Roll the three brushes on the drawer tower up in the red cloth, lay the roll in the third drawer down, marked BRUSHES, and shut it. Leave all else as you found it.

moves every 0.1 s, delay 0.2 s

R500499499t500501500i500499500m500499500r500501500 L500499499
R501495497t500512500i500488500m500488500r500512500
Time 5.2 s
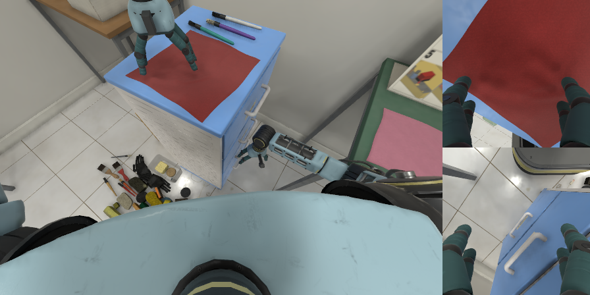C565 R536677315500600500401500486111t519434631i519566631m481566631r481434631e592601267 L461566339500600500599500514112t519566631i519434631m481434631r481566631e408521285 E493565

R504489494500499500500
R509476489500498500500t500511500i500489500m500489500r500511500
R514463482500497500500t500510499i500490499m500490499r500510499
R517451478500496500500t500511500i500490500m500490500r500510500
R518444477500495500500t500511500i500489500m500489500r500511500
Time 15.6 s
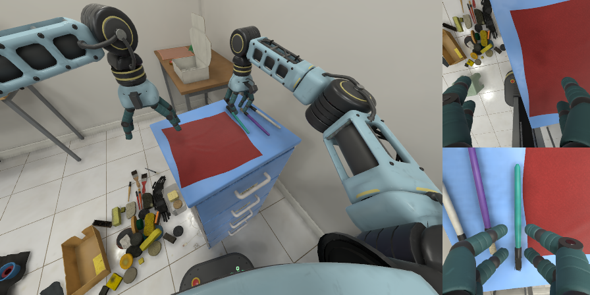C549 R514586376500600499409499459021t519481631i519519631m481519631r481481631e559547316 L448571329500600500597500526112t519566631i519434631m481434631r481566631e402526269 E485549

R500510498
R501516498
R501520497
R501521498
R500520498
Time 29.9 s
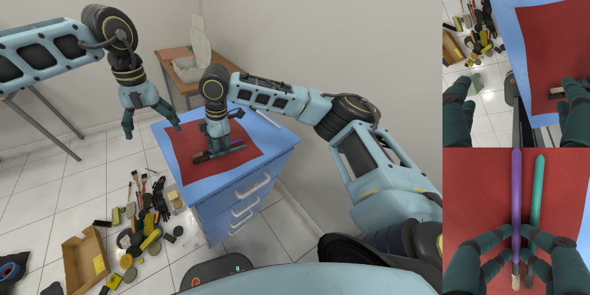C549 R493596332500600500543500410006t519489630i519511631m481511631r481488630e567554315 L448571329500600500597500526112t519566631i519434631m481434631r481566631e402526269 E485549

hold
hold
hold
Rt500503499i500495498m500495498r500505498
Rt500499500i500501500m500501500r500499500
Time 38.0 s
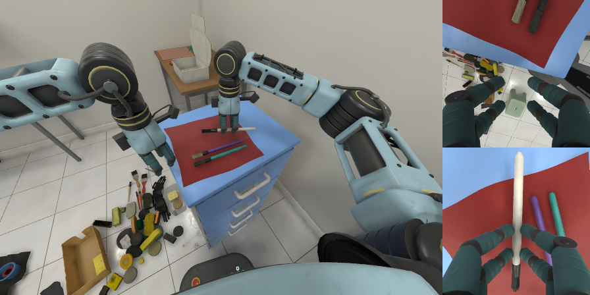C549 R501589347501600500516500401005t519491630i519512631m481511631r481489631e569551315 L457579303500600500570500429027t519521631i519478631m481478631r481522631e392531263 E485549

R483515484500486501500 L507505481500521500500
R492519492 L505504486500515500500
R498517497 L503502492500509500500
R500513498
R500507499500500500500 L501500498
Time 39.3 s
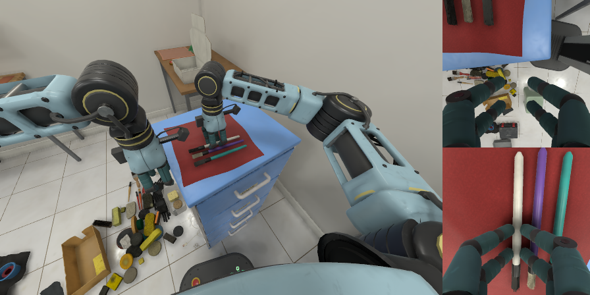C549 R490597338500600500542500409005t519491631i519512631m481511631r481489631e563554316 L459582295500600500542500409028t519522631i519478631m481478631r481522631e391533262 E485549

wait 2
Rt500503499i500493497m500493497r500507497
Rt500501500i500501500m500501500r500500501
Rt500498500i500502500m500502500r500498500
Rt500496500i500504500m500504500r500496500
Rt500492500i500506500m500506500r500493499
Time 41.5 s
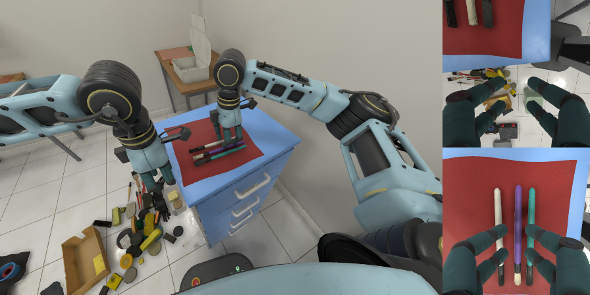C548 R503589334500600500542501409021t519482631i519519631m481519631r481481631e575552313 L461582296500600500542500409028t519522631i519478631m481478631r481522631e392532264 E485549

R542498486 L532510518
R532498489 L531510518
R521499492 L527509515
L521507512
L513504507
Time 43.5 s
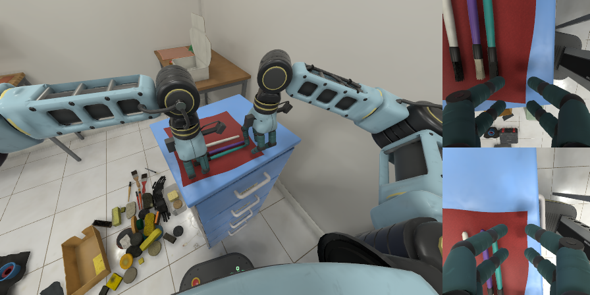C549 R524588328500600500542500409021t519482631i519519631m481519631r481481631e594552303 L478587306500600500542500409028t519522631i519478631m481478631r481522631e408534276 E485549

R497519504t500497500r500497500 L498520502
R497523503 L498523502
R498521501 L498521501
R499516500 L499516499
R499509499 L499510498
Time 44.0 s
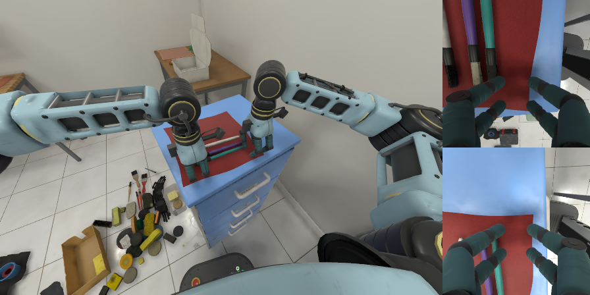C549 R523594329500600500542500409027t519478631i519522631m481522632r481478631e593554303 L478594307500600500542500409028t519522631i519478631m481478631r481522631e408535277 E485549

hold
hold
hold
Rm500501500
Rt500505500i500495500m500495500r500505500 Lt500495500i500505500m500505500r500495500
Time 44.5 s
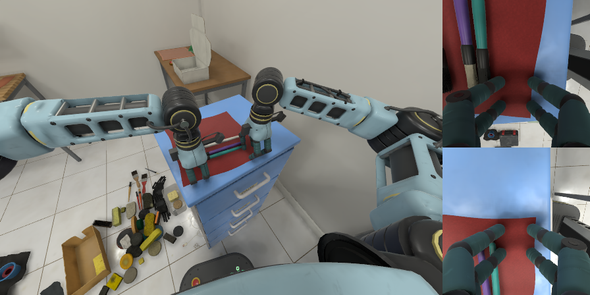C548 R523597330500600500542500409027t519478631i519522631m481522631r481478631e594555303 L478597308500600500542501409028t519522631i519478631m481478631r481522631e408537277 E485549

hold
Rr500505500 Lt500495500i500505500m500505500r500495500
Rt500505500i500496500m500495500r500505500 Lt500495500i500505500m500505500r500495500
Rt500505500i500496500m500495500r500505500 Lt500495500i500505500m500505500r500495500
Ri500496500r500505500 Lt500495500i500505500m500505500r500495500
Rt500504500i500496500m500496500r500505500 Lt500495500i500505500m500505500r500495500
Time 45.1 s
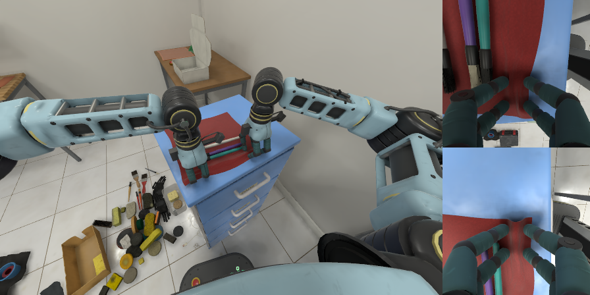C548 R523597330500600500542500409016t519484631i519516631m481516631r481484631e594555303 L478597308500600500542500409017t519516631i519483631m481483631r481517631e408537277 E485549

Rt500504500i500496500m500496500r500504500 Lt500495500i500505500m500505500r500495500
Rt500504500i500496500m500496500r500504500 Lt500495500i500505500m500505500r500495500
Rt500504500m500496500r500504500 Lt500495500i500505500m500505500r500495500
Rt500504501i500497501m500496501r500504501 Lt500495500i500505500m500505500r500495500
Rt500504501i500497501r500504501 Lt500495500i500505500m500505500r500495500
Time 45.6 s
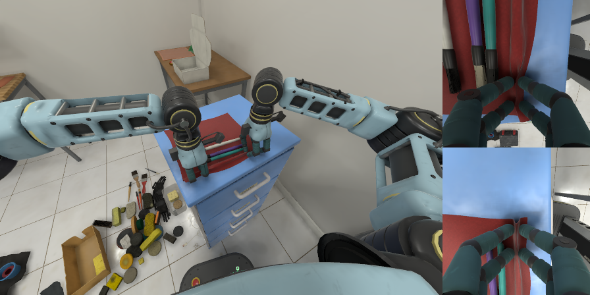C548 R523597330500600500542500409003t519491631i519511630m481510630r481490631e594555303 L478597308500600500542500409003t519509631i519490631m481490631r481511631e408537277 E485549

Rt500504500i500496500m500496500r500504500 L500502500t500494500i500505500m500505500r500495500
Rt500506500i500495500m500495500r500506500 Lt500493499i500501500m500505500r500494500
Rt500502499i500494499m500494499r500507499 Lt500498499m500506500r500493499
Rt500503499i500497499m500497499r500504499 Lt500495498i500504498m500503499r500496498
Rt500512494i500483492m500483492r500517491 Lt500488494i500517492m500515492r500484492
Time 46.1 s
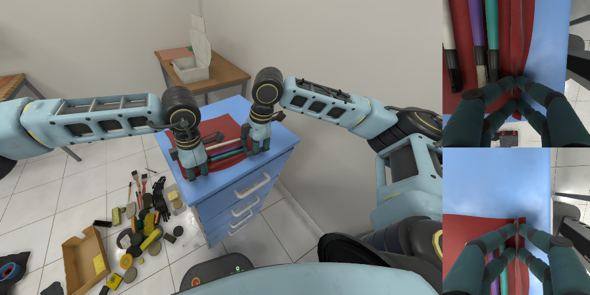C548 R523596330500600500542500409000t519494632i519510632m481508632r481492632e594555304 L478597308500600500542500409000t518506633i519491632m481494632r481507632e408537278 E485549

Rt500520489i500472483m500472483r500528482 Lt500480489i500528484m500526483r500473483
Rt500525485i500465477m500465476r500535475 L499502500t500474484i500536476m500533476r500466476
R500501500 L499500501m500532477
R499497502 L498496502t500475485i500535477
R498490505 L497489505
R496483508499500499500 L495482508499500500500
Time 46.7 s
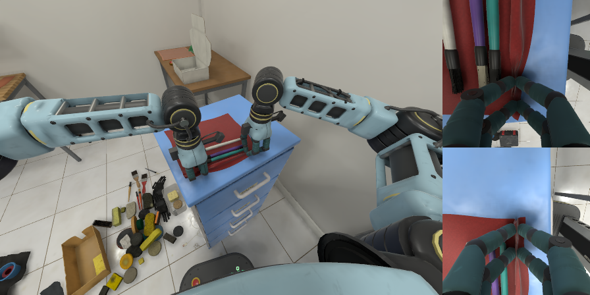C548 R523596330500600500542500409000t519494632i519509632m481508632r481493632e594555303 L478596308500600500542500409000t518506632i519491632m481496631r481506632e408537278 E485549

R493478512497500499500 L493478512497500499500
R491479515495500498500 L491479515495500497500
R490484516494500497500e478491514 L491484516494500497500e500501500
R492489514495500497500e480490511 L492489514495500497500e503501502
R495494508e487493507
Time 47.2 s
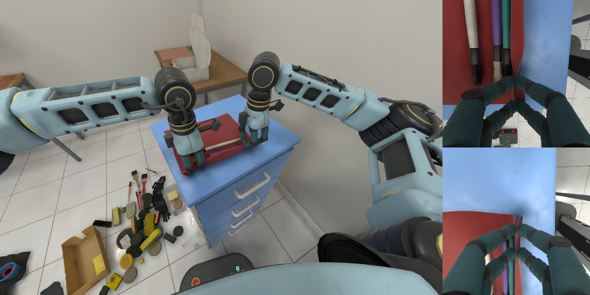C548 R521590334501600496542496409000t519494632i519509632m481508632r481493632e589553306 L475590312502600496542496410000t519506632i519491632m481496631r481506632e408536277 E485549

R498496503499500499500e494495503 L498497503498500499500
R499498499
hold
hold
hold
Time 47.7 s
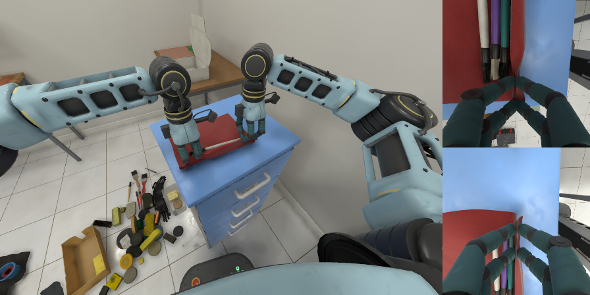C549 R520588337504600492542491410000t519494632i519509632m481508632r481493632e584550309 L474587315504600492542491410000t519506632i519491632m481496631r481506632e408536277 E485549

hold
hold
hold
hold
R498500503498500499500 L497501503499500499500
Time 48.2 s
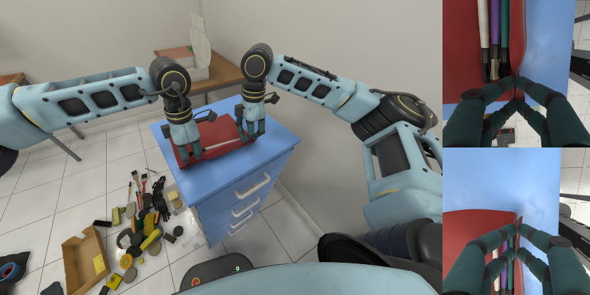C549 R520588337504600492542491410000t519494632i519509632m481508632r481493632e584550309 L474587315504600492542491410000t519506632i519491632m481496631r481506632e408536277 E485549

R496501507496500498500e487495506 L495501508497500498500
R492503514492500496500e479492509 L491503516493500497500
R490504519491500495500e472489511 L489504521491500496500
R489506521491500496500e468489512 L488506524491500496500
R490507519492500496500e471493509 L488508522492500496500
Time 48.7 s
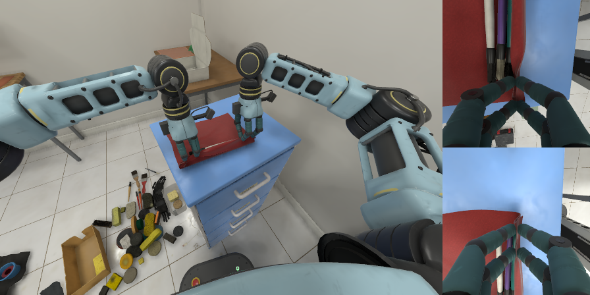C548 R518588340506599486542485410000t519494632i519509632m481508632r481493632e581549310 L473588319506599487542486410000t519506632i519491632m481496631r481506632e409537278 E485549

R492506515 L491507517494500497500
R494505510497500498500 L493506511496500498500
L496503506
hold
R500500500
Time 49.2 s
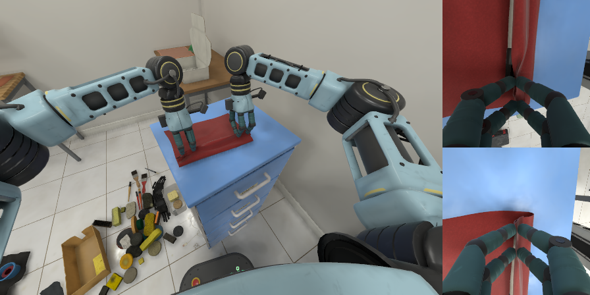C549 R515591347511597477541474412000t519494632i519509632m481508632r481493632e571546313 L469591326511597477541474412000t519506632i519491632m481496631r481506632e413541280 E485549

hold
hold
hold
hold
Rt500522487i500468480m500468479r500532479 Lt500478487i500532480m500528480r500471480
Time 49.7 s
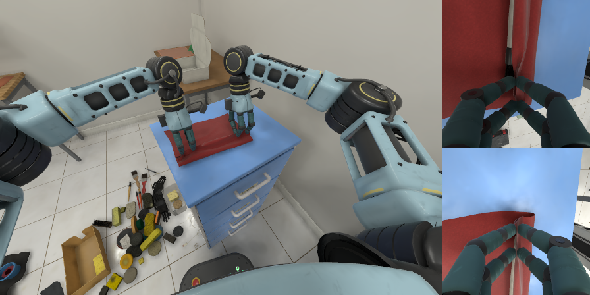C549 R515591347511597477541474412000t519494632i519509632m481508632r481493632e569547314 L469591327511597477541474412000t519506632i519491632m481496631r481506632e414542280 E485549

Rt500510494i500482490m500483490r500517490 Lt500490493i500518490m500514491r500485490
Rt500496498i500500497m500501497r500499497 Lt500505498i500500498m500495498r500503498
Rt500491499i500506499m500507499r500492499 Lt500510499i500493499m500489500r500510500
Rt500490499i500508499m500509499r500490499 Lt500510500i500491500
Rt500492501i500508501 Lm500492501
Rt500497500i500504500m500504500r500496500 Lt500502500i500496500
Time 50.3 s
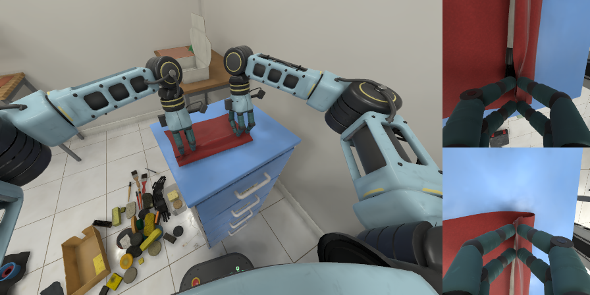C549 R515591347511597477541474412002t519491630i519509630m481509630r481492631e570547314 L469591327511597477541474412002t519510630i519492630m481492630r481508630e414542280 E485549

Li500499500
R499499500t500501500 L499500500
R498499502502500501500m500499500 L498500502502500501500
R495499507505500502500 L496500507505500502500
R493499513509500504500 L493499512509500504500
